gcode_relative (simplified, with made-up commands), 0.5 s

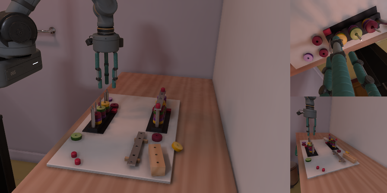R 410 195 154, 0 0 -100, 32 -95 0, 47. Base. Camera 722 -754 504, -15 91 -38, 98 17 3

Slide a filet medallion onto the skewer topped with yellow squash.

G91 G1 X5.4 Y66.3 Z-56.3 A0.0 B0.1 C-6.4 S50.0
